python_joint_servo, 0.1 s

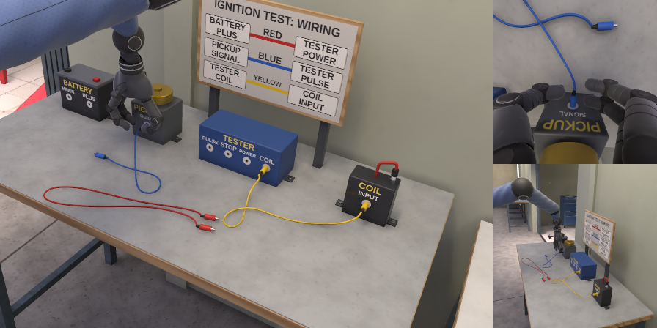R joints -4 112 -17 105 -62 11 61, 540 -779 58, 6 -5 -100, 70 72 0, 31, tips 0 -28 159, 15 25 160, -15 26 161. Torso joints 635. Base. Camera -716 -642 778, 79 -29 -55, -30 -95 8
arm.servo_j([-0.065, 1.946, -0.290, 1.837, -1.087, 0.196, 1.063])
arm.gripper.move(0.031)
arm.move_thumb(0.000, -0.028, 0.159)
arm.move_index(0.015, 0.025, 0.160)
arm.move_middle(-0.015, 0.026, 0.161)
torso.move(0.635)
base.move(0.000, 0.000, 0.000)

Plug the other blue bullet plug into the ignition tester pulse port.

arm.servo_j([0.018, 1.979, -0.353, 1.905, -1.081, 0.210, 1.005])
arm.gripper.move(0.034)
arm.move_thumb(0.000, -0.029, 0.159)
arm.move_index(0.015, 0.027, 0.160)
arm.move_middle(-0.015, 0.028, 0.160)
